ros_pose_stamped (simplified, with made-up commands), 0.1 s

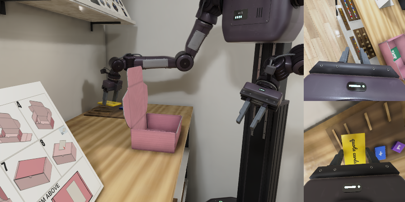R 430 -601 870, 8 -23 -97, -95 -32 0, 69. L 393 168 933, 64 -6 -77, 17 -96 22, 32. Base. Camera 1051 512 1137, -62 -75 -20, -77 63 2
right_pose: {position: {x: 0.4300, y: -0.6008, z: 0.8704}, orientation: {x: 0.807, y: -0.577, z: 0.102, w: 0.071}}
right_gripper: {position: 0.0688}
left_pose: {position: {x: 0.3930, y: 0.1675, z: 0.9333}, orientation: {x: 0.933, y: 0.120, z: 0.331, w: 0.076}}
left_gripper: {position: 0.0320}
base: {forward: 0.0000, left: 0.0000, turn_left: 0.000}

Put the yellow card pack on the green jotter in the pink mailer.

right_pose: {position: {x: 0.4128, y: -0.5660, z: 0.8983}, orientation: {x: 0.814, y: -0.567, z: 0.103, w: 0.070}}
right_gripper: {position: 0.0592}
left_pose: {position: {x: 0.3927, y: 0.1680, z: 0.9332}, orientation: {x: 0.933, y: 0.120, z: 0.331, w: 0.077}}
